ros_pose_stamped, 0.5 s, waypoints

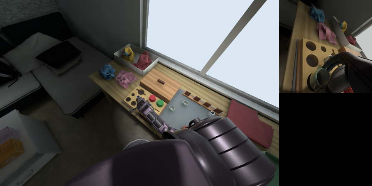R 416 -135 828, -1 -1 -100, 98 -18 0, 36, tips 13 13 104, 20 61 105, 6 61 105, -8 35 47, -18 35 43. Base. Head -21 57. Camera 115 -27 1511, 50 -19 -84, -35 -94 0
pose: {position: {x: 0.4158, y: -0.1345, z: 0.8277}, orientation: {x: 0.768, y: 0.640, z: -0.007, w: 0.003}}
gripper: {position: 0.0355}
thumb: {thumb_x: 0.0130, thumb_y: 0.0128, thumb_z: 0.1045}
index: {index_x: 0.0202, index_y: 0.0609, index_z: 0.1051}
middle: {middle_x: 0.0056, middle_y: 0.0610, middle_z: 0.1054}
ring: {ring_x: -0.0081, ring_y: 0.0353, ring_z: 0.0468}
little: {little_x: -0.0182, little_y: 0.0348, little_z: 0.0427}
base: {forward: 0.0000, left: 0.0000, turn_left: 0.000}
head: {pan: -0.359, tilt: 1.001}

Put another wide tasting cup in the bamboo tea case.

pose: {position: {x: 0.4174, y: -0.1340, z: 0.8156}, orientation: {x: 0.768, y: 0.640, z: -0.013, w: 0.006}}
gripper: {position: 0.0208}
thumb: {thumb_x: 0.0140, thumb_y: 0.0293, thumb_z: 0.1015}
index: {index_x: 0.0191, index_y: 0.0525, index_z: 0.1034}
middle: {middle_x: 0.0054, middle_y: 0.0527, middle_z: 0.1032}
ring: {ring_x: -0.0082, ring_y: 0.0351, ring_z: 0.0471}
little: {little_x: -0.0178, little_y: 0.0343, little_z: 0.0435}
head: {pan: -0.357, tilt: 1.001}
